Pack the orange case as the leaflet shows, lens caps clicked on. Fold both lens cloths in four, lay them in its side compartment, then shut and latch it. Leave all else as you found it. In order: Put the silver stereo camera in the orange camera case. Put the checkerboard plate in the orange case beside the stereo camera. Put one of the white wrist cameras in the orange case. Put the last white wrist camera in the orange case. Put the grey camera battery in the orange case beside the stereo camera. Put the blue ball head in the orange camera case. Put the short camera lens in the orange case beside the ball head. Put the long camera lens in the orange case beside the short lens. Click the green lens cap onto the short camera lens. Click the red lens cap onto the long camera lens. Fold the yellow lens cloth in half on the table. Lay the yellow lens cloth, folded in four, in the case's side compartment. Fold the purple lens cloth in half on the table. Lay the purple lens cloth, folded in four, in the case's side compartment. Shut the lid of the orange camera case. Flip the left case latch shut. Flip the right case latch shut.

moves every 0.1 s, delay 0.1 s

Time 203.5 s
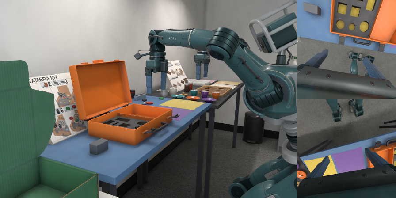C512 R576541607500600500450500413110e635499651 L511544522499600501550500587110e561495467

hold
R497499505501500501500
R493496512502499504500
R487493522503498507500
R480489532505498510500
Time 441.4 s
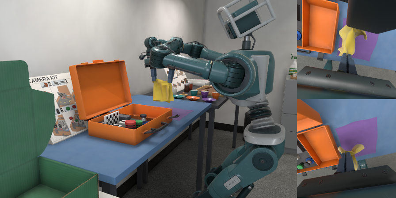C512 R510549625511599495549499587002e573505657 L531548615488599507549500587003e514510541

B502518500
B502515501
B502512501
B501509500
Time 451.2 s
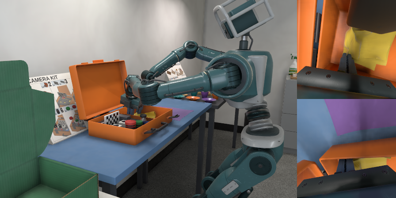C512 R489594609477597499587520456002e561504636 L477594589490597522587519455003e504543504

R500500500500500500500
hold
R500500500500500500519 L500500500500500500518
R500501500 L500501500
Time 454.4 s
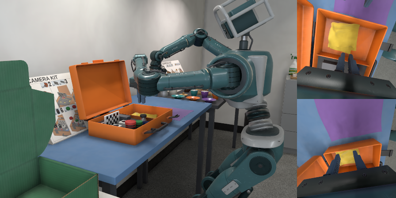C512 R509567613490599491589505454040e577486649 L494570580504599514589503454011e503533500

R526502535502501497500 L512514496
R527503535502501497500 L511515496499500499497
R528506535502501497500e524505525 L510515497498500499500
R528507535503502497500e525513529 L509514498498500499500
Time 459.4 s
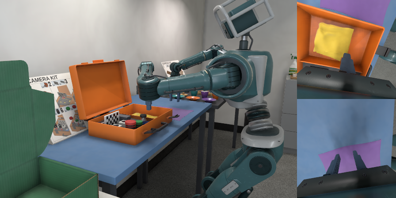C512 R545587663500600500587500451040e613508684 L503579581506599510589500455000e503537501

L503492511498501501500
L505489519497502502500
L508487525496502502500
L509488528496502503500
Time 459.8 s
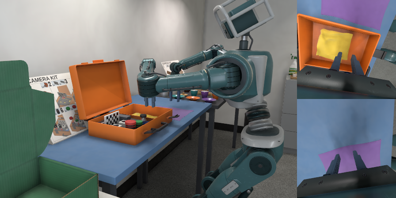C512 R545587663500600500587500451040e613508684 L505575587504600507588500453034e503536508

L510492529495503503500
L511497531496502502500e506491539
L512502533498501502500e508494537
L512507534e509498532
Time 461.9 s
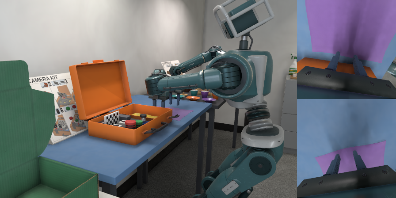C512 R544593663500600500587500450040e611510684 L517593615500600500587500450040e510541540

R500510500 L502508499
R500505500 L501505500
R500503500e503506502 L500503500
R500503500e502509502 L500503500
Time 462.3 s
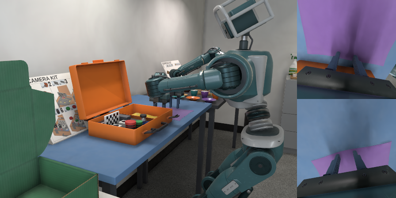C512 R544597663500600500586500450040e610512684 L518597615500600500587500450040e511543540

R500503500 L500503500
R500503500 L500503500
hold
hold
R500503500499500500495 L500503500500500499495
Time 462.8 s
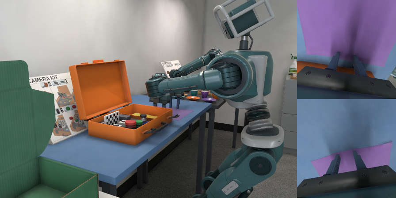C512 R544598663500600500586500450040e610515685 L518598615500600500587500450040e511543540

hold
R500503501500500500495 L500503500499500500495
hold
R501503500500500500495 L500503499500500500495
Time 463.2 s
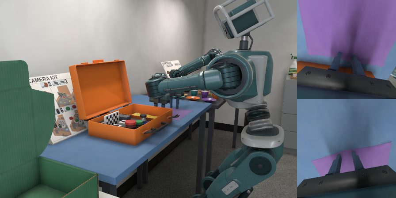C512 R544598663500600500586500450032e610515685 L518598615500600500587500450032e511543540

L500503499500500499500
R500503501500500500495 L500503500499500499495
hold
R500503501500500500495 L501503499500500500495
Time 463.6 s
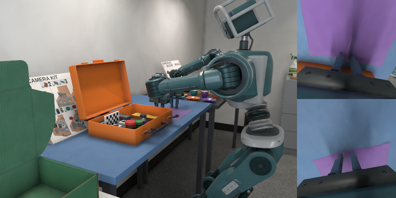C512 R544598663500600500587500450023e610515685 L518598615500600500587500450023e511543540

hold
R500503501500500500495 L500503499499500499495
hold
R500503501500500500495 L500503500500500500495
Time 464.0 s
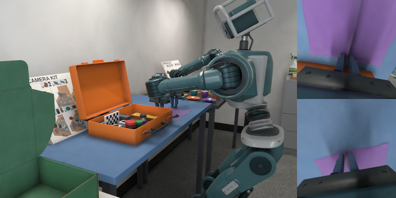C512 R544598663500600500587500450015e610515685 L518598615500600500587500450015e511543540

hold
R501503500500500500497 L500503499499500500497
hold
R500503501500500500497 L500503500500500500497
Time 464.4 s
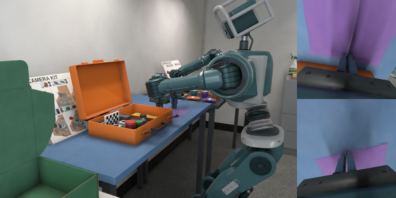C512 R544598663500600500587500450007e610515685 L518598615500600500587500450004e511543540

hold
R501503500
hold
hold
L499503500499500499505
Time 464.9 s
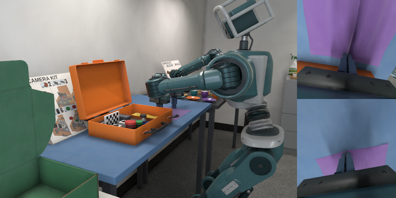C512 R544598663499600500587501450003e610515685 L518598615500600500587501450003e511543540

hold
hold
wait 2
R501499501 L500498500
R501493501 L500493501
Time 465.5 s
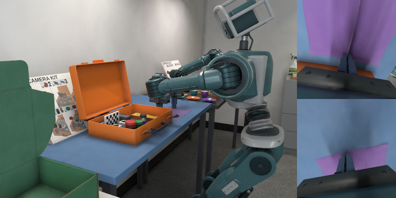C512 R544598663499600500587501450003e610515685 L518598615500600500587500450003e511543540

R501485501 L499485502e498488500
R500478501500501499500 L499478502
R500476502 L499476503500500501500
R499475503 L499475504
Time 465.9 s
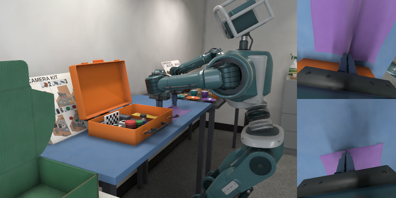C512 R545592663500600500586500450003e612513685 L518591616500600500587500450003e510539541

R499475505 L499474505
R498474506 L498475505
R497475506 L497475506
R497476507 L497476507
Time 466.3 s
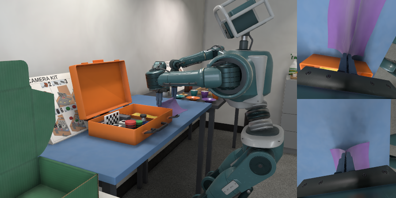C512 R544581665500600500586500450003e614509685 L517580618500600500587500450003e511534543

R497476508 L497476507
R496476507499500500500 L496476507
R496479507 L496479507
R496484506 L496484506
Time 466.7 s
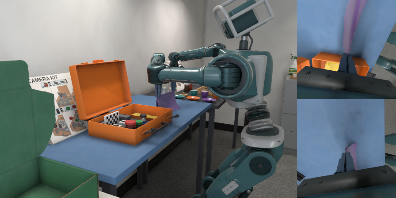C512 R542570668500600499586499450003e615506684 L516569621500600500587500450003e512528547

R496489505 L497489505
R498492503 L498492503
R499496501
hold
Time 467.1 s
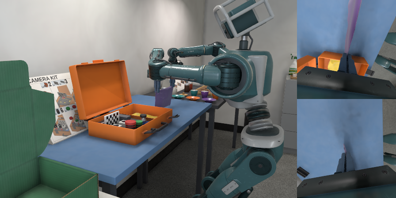C512 R541564671501600499586499450003e614504683 L515563623500600500587500450003e514524549

hold
hold
hold
hold
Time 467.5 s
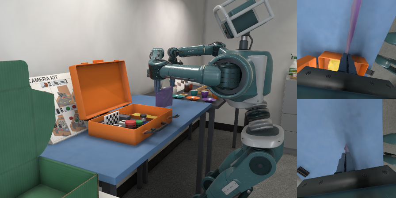C512 R541564671501600499586499450003e614504683 L515563623500600500587500450003e514524549

hold
hold
hold
hold
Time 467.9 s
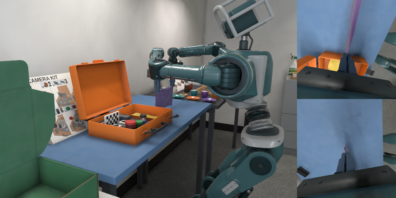C512 R541564671501600499586499450003e614504683 L515563623500600500587500450003e514524549

hold
hold
R501503500 L501503500
R503507498501500500500e502499500 L502507499
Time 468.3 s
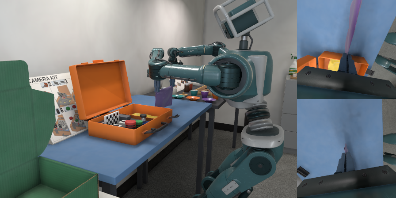C512 R541564671501600499586499450003e614504683 L515563623500600500587500450003e514524549

R507511496e505500501 L505511497501500499500
R510512494 L509513495
R513513493500499501500 L513513492
R515512492 L516512491e496506493
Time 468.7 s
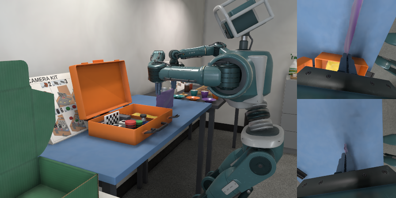C512 R544568669501600500586500450003e616505684 L517568622500600501587500450003e512528547

R516511491500500500500 L516511491e496505492
R515511490 L515511491
R515512491 L515512491
R515512492 L515511491
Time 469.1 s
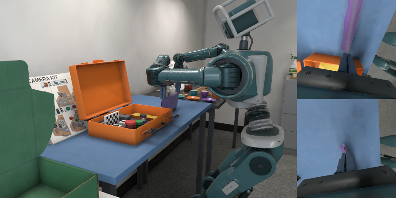C512 R550573665500600500587500450003e622507686 L524573618500600501587500450003e511531544

R515513491 L515512491
R514513492 L514513492
R513514492 L513514492
R513514492 L513514492
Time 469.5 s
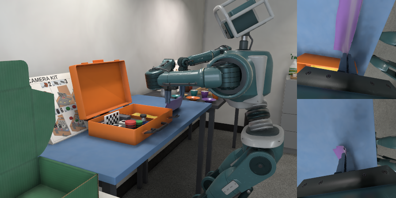C512 R557579661500600500587500450003e626510687 L530578614500600501587500450003e510535542

R513515492 L513515492
R513516493 L513515493
R512516493 L512515493
R512515493 L512516493
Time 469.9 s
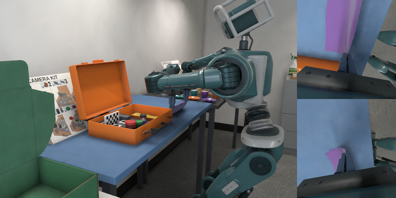C512 R563586658500600500587500450003e630513687 L536585611500600501587500450003e510539540

R512516493 L512516493
R512516493 L511515493
R510514494 L510514494
R508511496 L509511495
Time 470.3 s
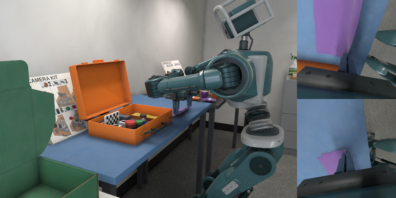C512 R568593655500600500587500450003e632516688 L541592608500600501587500450003e510543539

R507508496 L507508496
R505505497 L504505497
L502502499
R500501500
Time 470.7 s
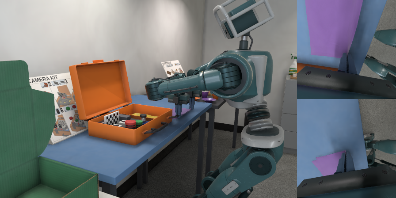C512 R571596653500600500587500450003e633518688 L544596606500600501587500450003e511546538

hold
hold
L500502500
R500501500 L500504500
R500502500 L500504500
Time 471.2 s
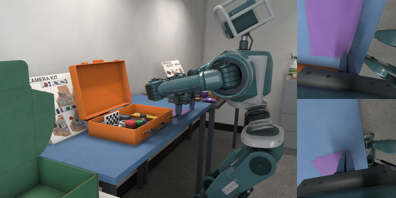C512 R571597653500600500587500450003e633518688 L545596606500600501587500450003e511546538

L500503500
R502501499 L502502499
R505501498500500499533 L504502497500500500533
R506500497 L506502496
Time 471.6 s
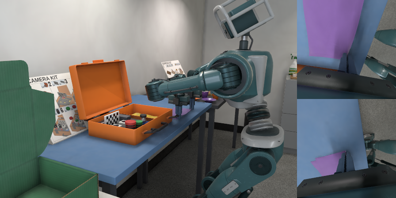C512 R572597653500600500587500450003e633518688 L545597606500600501587500450003e511546538

R506500496500500500500 L507501495e500498501
R506500496e506505500 L507501496
R506500497e507507500 L506502496
R504500498e505506500 L506502496
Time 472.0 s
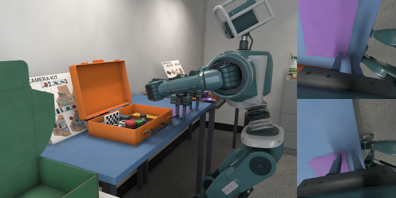C512 R574597651500600500587500450035e635519688 L548597604500600501587500450030e511546538

Re502504500 L507501495
R501500499 L509501495
L508502495
L506501497
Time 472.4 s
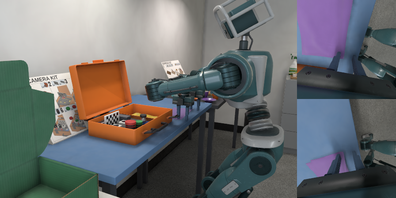C512 R576597651500600500587500450036e637521688 L550597602500600501587501450036e511546538

R500499500 L503500498
R500493500 L501495499
R500487500 L500488500
R498486501500497500500 L500486501500498500500
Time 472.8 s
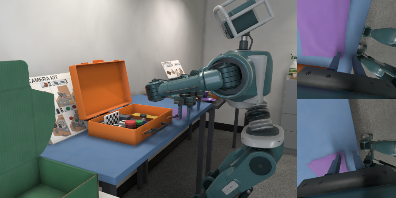C512 R576596651500600500587500450036e637521688 L552597602500600501587500450036e511546538

R495486502500494500500 L501486502499495500500
R492483504500491500500 L502483503499490500500
R490479506500487500505 L502480504499487501505
R488484507500485499500 L502484505500486501500
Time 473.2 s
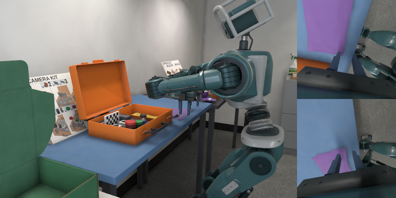C512 R574589652500600500591500458036e638519688 L552590602500600500591500458036e511544540

R486493507500484500500 L503491505500485500500
R485497507500484500500 L502495504500484500500
R483498508500485500500 L502496504500485500500
R481499507500485500500 L502497504500485500500e501491505
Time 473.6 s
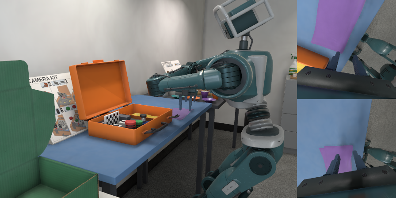C512 R568584655500600500598500481041e634517688 L553585604500600500598500480041e512542543

R480500506500484500500 L502498504500485500500e499485504
R480499506500484500500 L502498505500485500500e500489504
R480499506500484500500 L502498505500485500500
R480499505500484500500 L502498505500485500500
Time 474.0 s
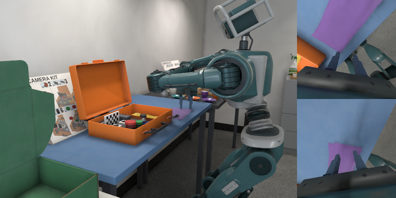C512 R559584658500600500600499505041e626516688 L554583606500600500600500503041e512538545

R480500504500485500500 L502498505500484500500
R481500502500485500500 L501498505500484500500
R483500501500484500500 L501499505500485500500
R485499499500484500500e487496497 L502499506500485500500
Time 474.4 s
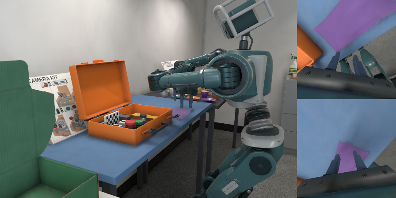C512 R550584659501600500596499529041e618515687 L555583609500600500596500527041e513538547

R487499497500485500500e488496497 L503499507500485500500
R490500495499485499500e488498497 L503500508501485501500
R492501493497485498500 L503501509501485501500
R492501490496486497500 L502501511502485502500
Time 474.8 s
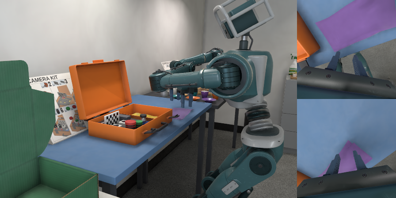C512 R544584658501600500586499551041e612514685 L556582612499600500587501549041e515538550

R492502487495486495500 L502501513502485502500
R491503484495486495500 L502501516503486502500
R490503483495486495500 L502502518503486503500
R490504481495486495500 L503503519503485503500
